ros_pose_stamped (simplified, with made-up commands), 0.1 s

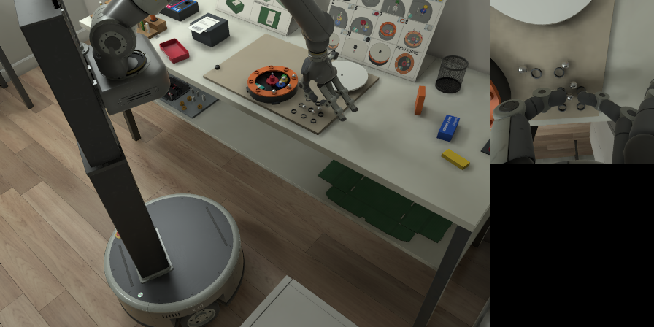R 627 -152 886, 2 -6 -100, 31 -95 6, 16, tips 0 -21 158, 30 125 157, 0 19 160, -30 125 157. Base. Camera -29 -1152 1847, 24 65 -72, 90 -43 -9
pose: {position: {x: 0.6266, y: -0.1519, z: 0.8865}, orientation: {x: 0.987, y: 0.155, z: 0.004, w: 0.031}}
gripper: {position: 0.0162}
thumb: {thumb_x: 0.0000, thumb_y: -0.0208, thumb_z: 0.1581}
index: {index_x: 0.0303, index_y: 0.1247, index_z: 0.1570}
middle: {middle_x: 0.0000, middle_y: 0.0187, middle_z: 0.1600}
ring: {ring_x: -0.0303, ring_y: 0.1246, ring_z: 0.1567}
base: {forward: 0.0000, left: 0.0000, turn_left: 0.000}

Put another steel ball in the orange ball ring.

pose: {position: {x: 0.6295, y: -0.1552, z: 0.8830}, orientation: {x: 0.986, y: 0.164, z: 0.004, w: 0.035}}
thumb: {thumb_x: 0.0000, thumb_y: -0.0209, thumb_z: 0.1583}
index: {index_x: 0.0303, index_y: 0.1239, index_z: 0.1573}
middle: {middle_x: 0.0000, middle_y: 0.0183, middle_z: 0.1602}
ring: {ring_x: -0.0303, ring_y: 0.1241, ring_z: 0.1571}
